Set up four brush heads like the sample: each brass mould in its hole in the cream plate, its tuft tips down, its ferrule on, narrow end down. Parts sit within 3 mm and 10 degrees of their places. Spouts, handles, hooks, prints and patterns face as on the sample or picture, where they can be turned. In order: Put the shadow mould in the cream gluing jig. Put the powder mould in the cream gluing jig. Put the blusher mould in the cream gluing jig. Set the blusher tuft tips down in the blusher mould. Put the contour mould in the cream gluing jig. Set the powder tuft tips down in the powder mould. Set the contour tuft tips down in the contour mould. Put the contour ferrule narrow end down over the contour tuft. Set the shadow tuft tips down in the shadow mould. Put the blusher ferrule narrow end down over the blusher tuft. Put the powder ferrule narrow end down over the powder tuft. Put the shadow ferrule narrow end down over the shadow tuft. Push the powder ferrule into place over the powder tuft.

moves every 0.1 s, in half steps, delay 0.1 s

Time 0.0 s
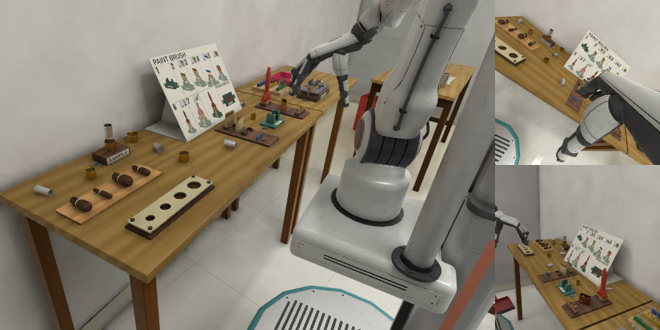C529 R558578498500600500410500544136t521485675i530648677m506649678r482650673l460647646e576488390

hold
Ri499500500m500497500
Ri497500500m500473498r500485502l500497502
Ri494500500m501438479r501441491l502469509
Ri493500499m502424446r502416458l509424494
Rm503445439r503430424l510414454
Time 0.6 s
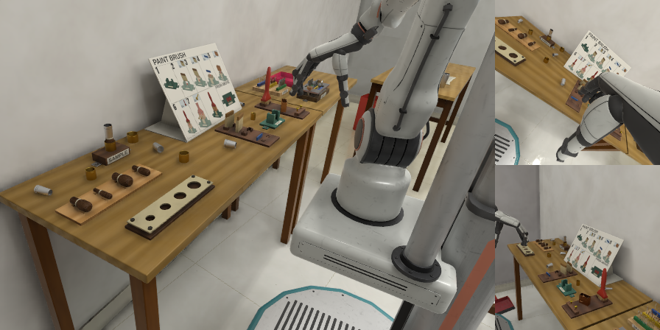C529 R558578498500600500410500544127t521485675i527648677m506617674r482626674l461638650e576488390

Rm502477457r502469435l506446436
Rm501495484r501494470l501486452
Rm500498491r501500497l500501478
Rm500500493r501500497
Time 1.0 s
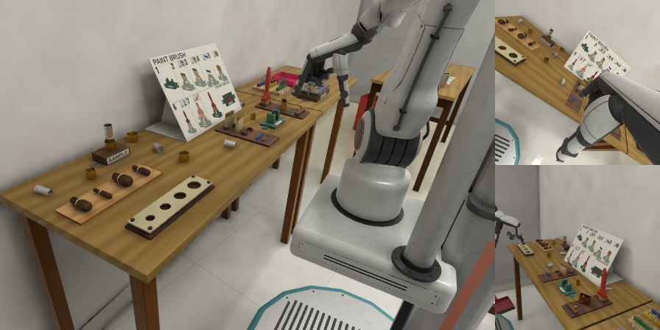C529 R558578498500600500410500544097t521484675i522643678m509562612r485557598l469554594e576488390

Rm500500495r500500497l501501496 B504497500
Rr500500497l501501498 B513491500
Rr500500497 B525482500
B536473500
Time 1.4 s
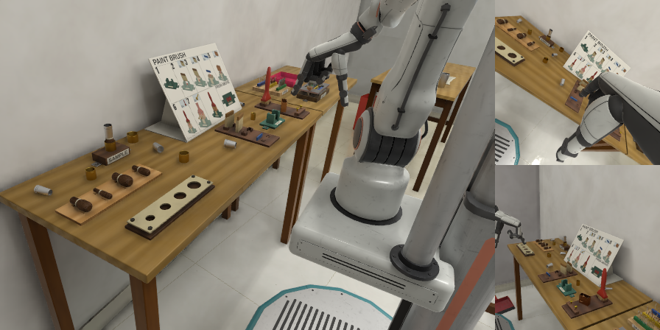C529 R557578500500600500410500544097t521484675i522643678m509562606r486557596l470555585e574488392

B542468500
B545466500
B544467500
B539471500
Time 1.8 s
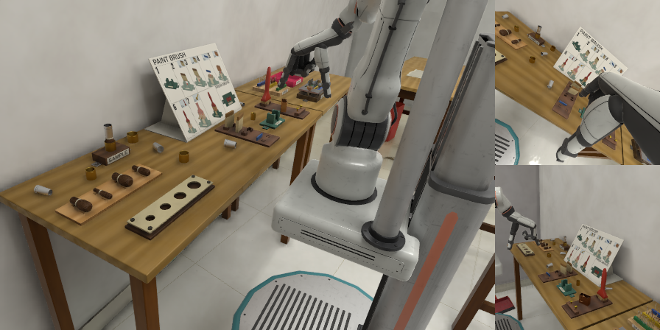C529 R547578520500600500410500544097t521484675i522643678m509562606r486557594l470556585e565488412

B530478500
B519486500
B507495500
hold
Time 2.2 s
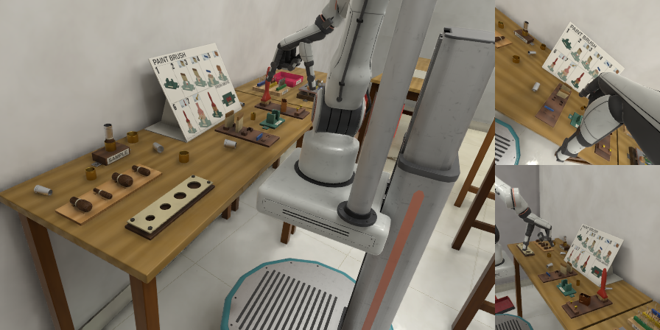C529 R539578536500600499410501544097t521484675i522643678m509562606r486557594l470556585e557488427

hold
hold
hold
R499500504t500503501i500499500
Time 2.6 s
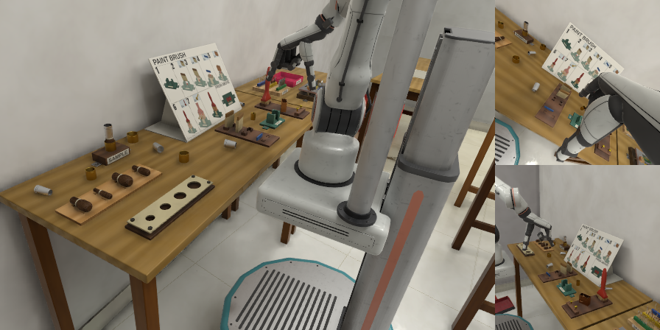C529 R539578535500600500410500544097t521484675i522643678m509562606r486557594l470556585e557488427

R496500507t500508501i500493500
R492502512500496500500t500511501i500491500
R491502513501494499500t500512501i500492499
R490504518503492500500t499512500i499492499
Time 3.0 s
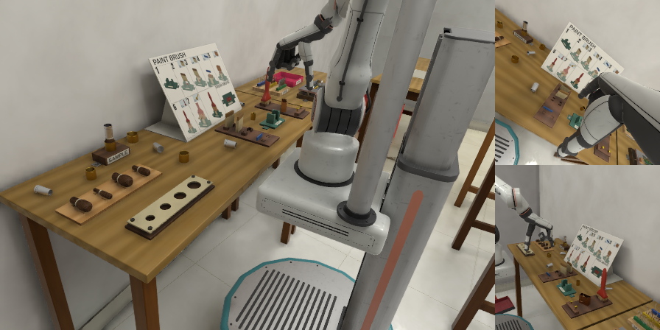C529 R538578537500600500410500543085t522492677i522635679m509562606r486557594l470556585e558488429

R487506520504488501500t500512500i500489500
R486510525504486501500t500511500i500489500
R486512528503486500500t500511500i500488500
R484518529503486500500t500511500i500489500
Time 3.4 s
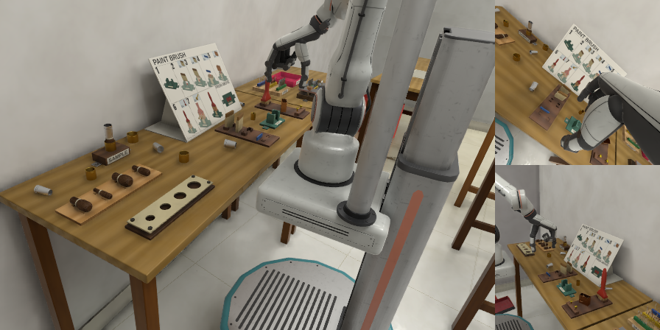C529 R536580541500600502406499535064t521507677i522622678m509562606r486557594l470556585e559486435

R482524532504484501500t500510500i500488500
R480528534504484501500t500509500i500488500
R479532535506486500500t500510500i500488500
R479534535506486500500t500510500i500494500
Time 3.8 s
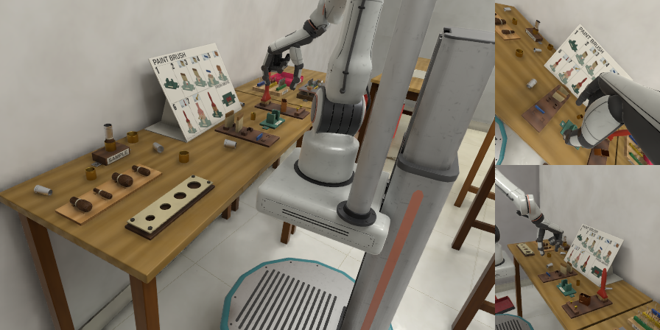C529 R532585549500600504403499524044t521520677i522608678m509562606r486557594l470556585e561484447

R479536535504486501500t500510500i500495500
R481538536504486501500t500500499
R482538535506486500500t500503499i500492499m500500498r500501498l500500498
R480538534506486500500t500504500i499498500m501500500r500501500l500500499
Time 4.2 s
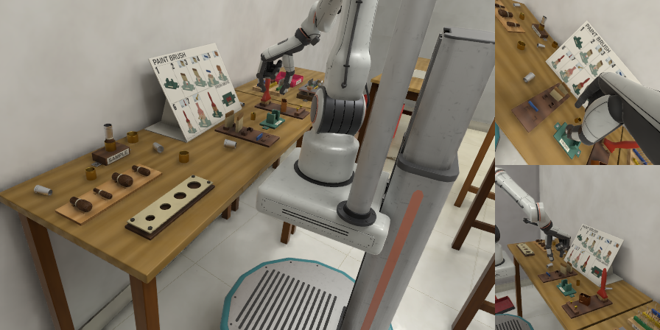C529 R527593557500600507401499513029t521530677i522600678m509562605r486557594l470556585e561484461

R480538534504486501500t500503500i499498499m500501500
R479538535504486501500t500506500i500495499m500500498r500500498l500500498
R479534535506486500500t500499500i500501500m499500501r500500501l500500501
R481532536506486500500t500501500
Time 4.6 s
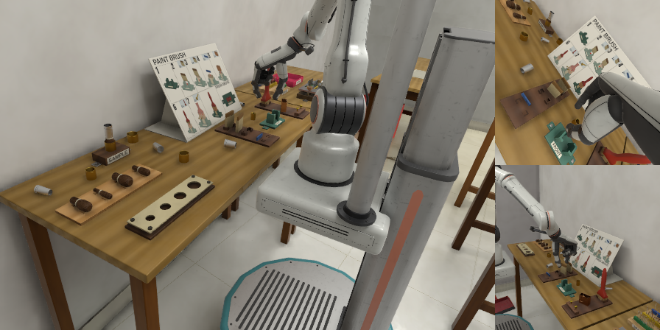C529 R523602565499600509400499502025t521533676i522596677m509562604r486557593l470556583e560487475

R479530538504486501500m500500502
R479530538504486501500
R478528536506486500500
R480528534506486500500
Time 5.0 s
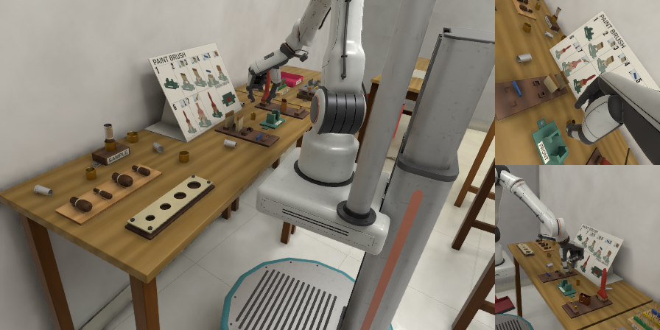C529 R518609573498599511400499491025t521534676i522598678m509562605r486557594l469556585e558491487

R484526529504486501500
R487526523504484501500
R488526519506484500500
R492524512506486500500
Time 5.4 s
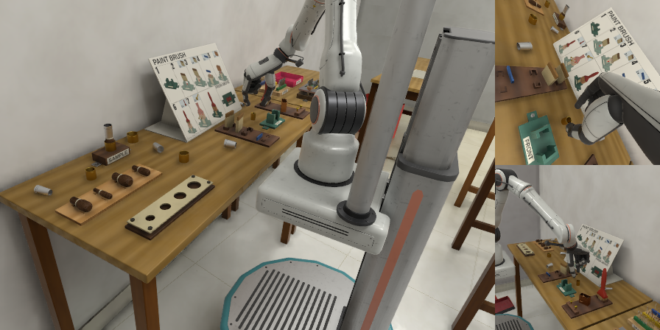C529 R514615581497599513402500479025t521534676i522598678m509562605r486557594l469556585e556496498

R496522507504488501500
R499518504504490501500
R499516501503494500500
R500512500
